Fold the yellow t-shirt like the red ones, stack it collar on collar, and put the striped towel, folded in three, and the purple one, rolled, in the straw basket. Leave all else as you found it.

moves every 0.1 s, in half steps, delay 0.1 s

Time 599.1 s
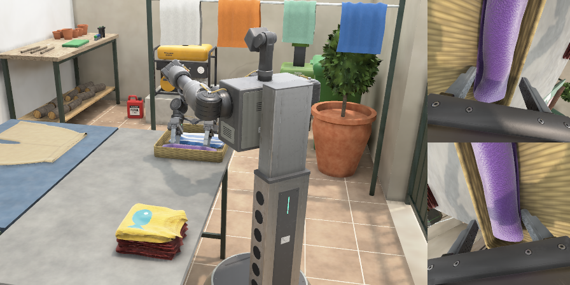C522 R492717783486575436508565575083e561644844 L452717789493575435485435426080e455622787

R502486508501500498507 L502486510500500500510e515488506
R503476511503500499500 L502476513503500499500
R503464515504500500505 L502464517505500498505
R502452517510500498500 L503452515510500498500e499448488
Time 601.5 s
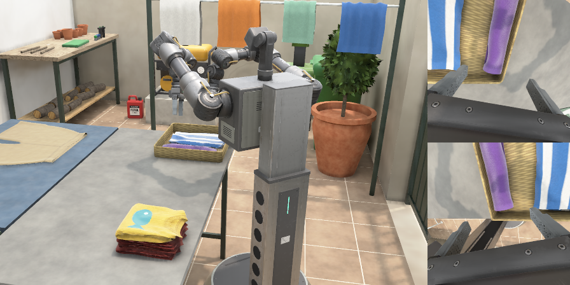C522 R496679793490594467513534593110e561604838 L456679799499594465483466408109e445587767

hold
hold
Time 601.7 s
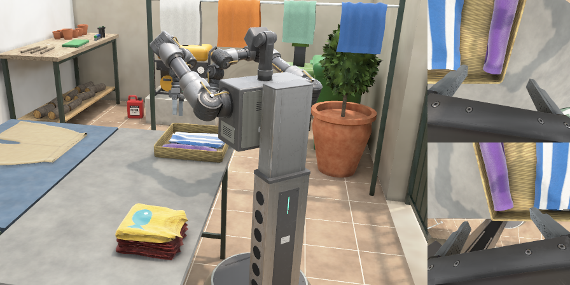C522 R496679793490594467513534593110e561604838 L456679799499594465483466408109e445587767

hold
hold
hold
hold
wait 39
done
